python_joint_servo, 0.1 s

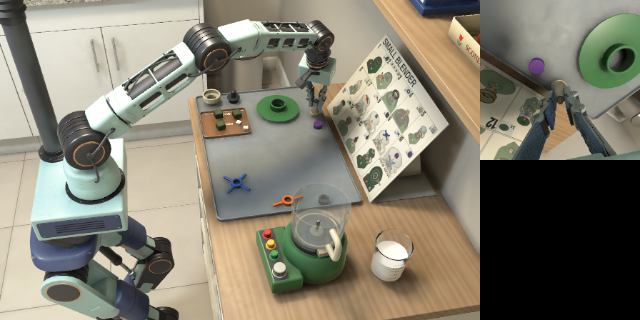R joints -16 58 11 51 0 59 144, 693 293 63, 14 21 -97, -84 55 0, 16. Torso joints 335. Base. Camera 246 -964 1080, 12 71 -70, 99 -16 0
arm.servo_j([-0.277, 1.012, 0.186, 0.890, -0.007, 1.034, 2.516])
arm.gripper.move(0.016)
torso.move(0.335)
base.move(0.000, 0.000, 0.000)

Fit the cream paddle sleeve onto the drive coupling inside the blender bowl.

arm.servo_j([-0.214, 0.905, 0.194, 1.016, 0.011, 1.025, 2.467])
arm.gripper.move(0.000)
